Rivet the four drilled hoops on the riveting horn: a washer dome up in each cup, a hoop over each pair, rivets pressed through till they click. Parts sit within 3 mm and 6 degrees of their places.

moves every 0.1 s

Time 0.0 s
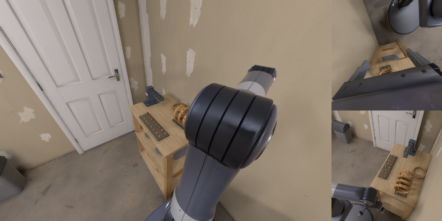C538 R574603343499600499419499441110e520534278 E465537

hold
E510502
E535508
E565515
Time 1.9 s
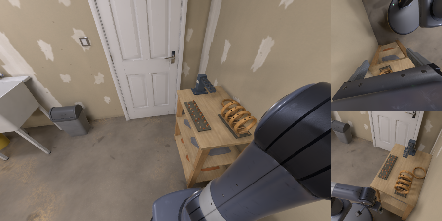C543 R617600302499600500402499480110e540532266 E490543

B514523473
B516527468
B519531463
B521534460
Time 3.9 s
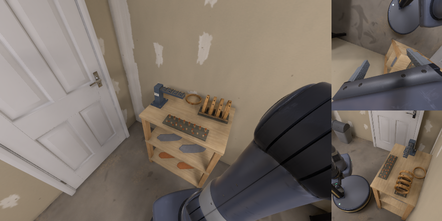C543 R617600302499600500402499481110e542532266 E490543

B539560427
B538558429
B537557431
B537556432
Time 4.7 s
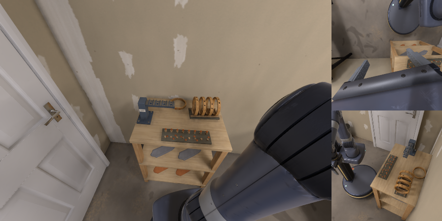C543 R617600302499600500402499481110e542532266 E490543

B527543448
B525540452
B523537455
B520533460
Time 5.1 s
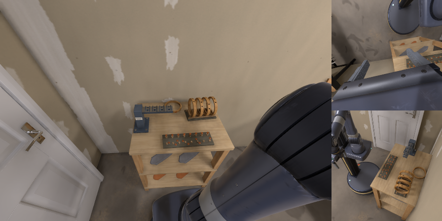C543 R617600302499600500402499481110e542532265 E490543

B518529465
B516526469
B513522474
B510518480
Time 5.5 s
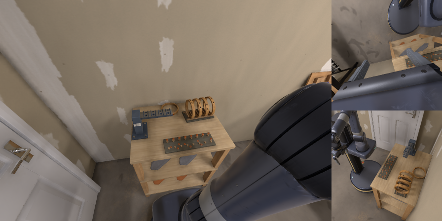C543 R617600302499600500402499481110e542532265 E490543

B507513485
B505508490
B503504495
hold
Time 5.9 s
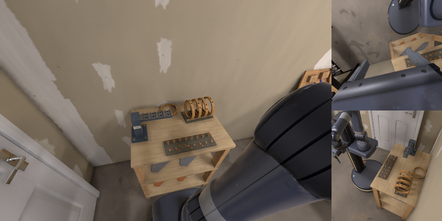C543 R617600302499600500402499481110e542532265 E490543

hold
R495503503500500500460
R488507508500500500460
R478512515500500500460
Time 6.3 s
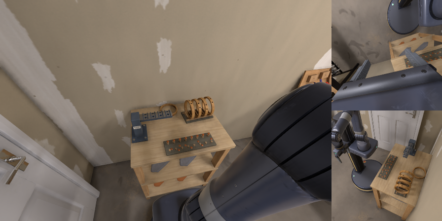C543 R615602304499600500402499480097e540532265 E490543

R469518521500500500460
R463522525500500500460
R461523527501500500460
R460524528501500500460
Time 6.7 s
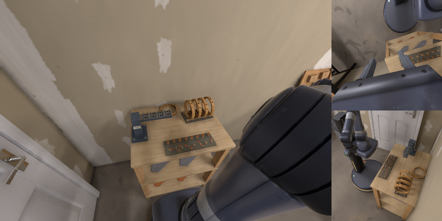C543 R599611314500600499402500480061e535531263 E490543

R460524527501500500460
R460524527500500501465
R460524528
R461524528
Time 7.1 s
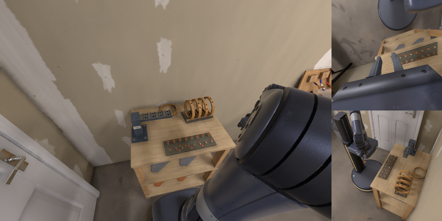C543 R584620324500600499402500480030e534531263 E490543

R461525527501500500500
R461525527
R460525528
R461525528
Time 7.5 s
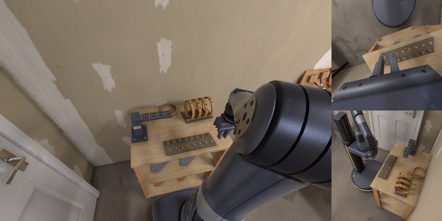C543 R564633337501600499402500480017e535531269 E490543

R461526527
R461526527501501501500
R462526527
R465526525
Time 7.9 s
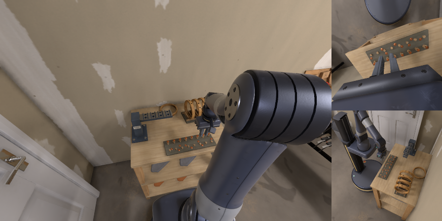C543 R546644348500600500402500481017e535533282 E490543

R470525522
R480520516
R490514508
R496507503
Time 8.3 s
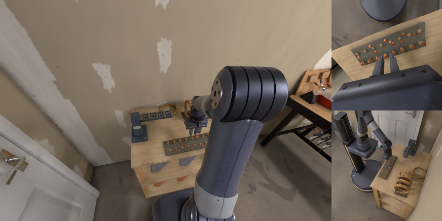C543 R536653354500600500402500481017e534537292 E490543

hold
hold
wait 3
R501499499
hold
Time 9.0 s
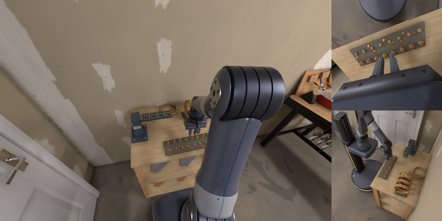C543 R536654355500600500402500481017e534537292 E490543

hold
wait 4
R496500498500498500500
R491500497500495500500
R489499496500490500500
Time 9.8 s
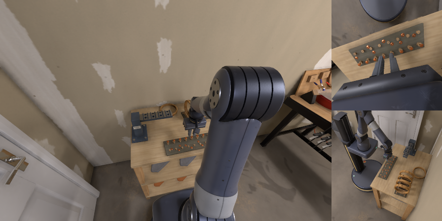C543 R535654354500600500402500479017e533537292 E490543

R489500496500486500500
R490500496500483500500
R490500497500481500500
R491500497500481500500
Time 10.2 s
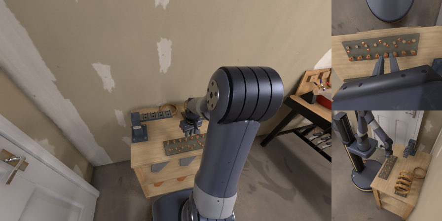C543 R529654352500600500411500454017e531536291 E490543

R491501497500482500500
R491501496500482500500
R492501496500481500500
R491501497500481500500
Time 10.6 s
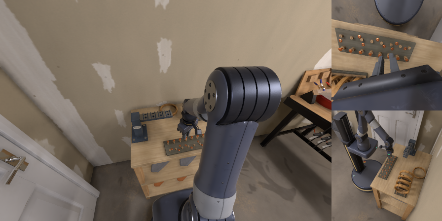C543 R526654351500600500428500431017e530536290 E490543

R491501497500482500500
R491502497500481500500
R492502497500481500500
R492502497500482500500
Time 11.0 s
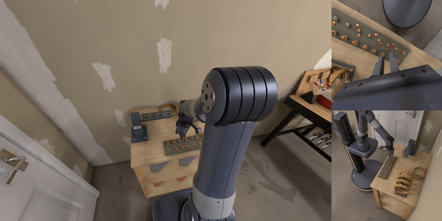C543 R521655350500600500450500413017e529536290 E490543

R491502496500482500500
R491502496500482500500
R492502497500482500500
R492503497500481500500
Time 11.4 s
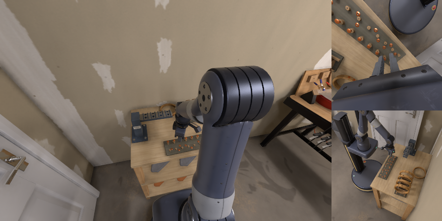C543 R518656348500600500476500403017e527536290 E490543

R492503497500481500500
R492504497500481500500
R492504497500482500500
R493504497500482500500
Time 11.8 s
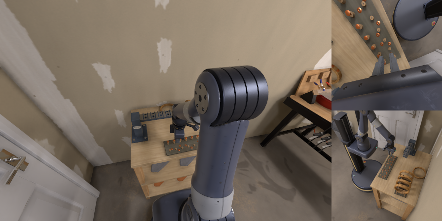C543 R514658347501600500505500400017e526536291 E490543

R493505497500482501500
R493506497500481501500
R493506498500481500500
R494506498500482500500
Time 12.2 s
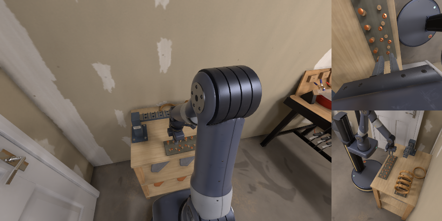C543 R511660346500600500530500405017e524537292 E490543

R494506498500482500500
R494507498500481500500
R495508498501482500500
R496511498501483500500
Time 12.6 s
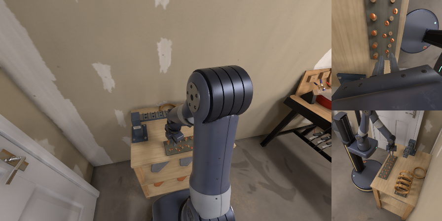C543 R508664345500600500558500419017e523538295 E490543

R496513498500485500500
R498515499500492500500
R499514499500497500500
R500508499
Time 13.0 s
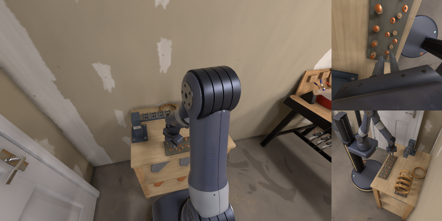C543 R507670344500600500570500428017e520541300 E490543

hold
R501500499
hold
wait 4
R501504500
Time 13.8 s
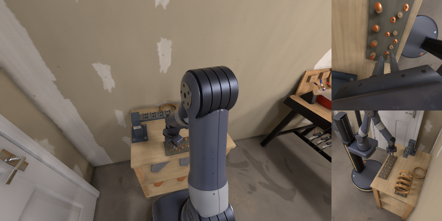C543 R507671344500600500570500428017e520541300 E490543

R501509500
R500513500
R500515500
R500513499
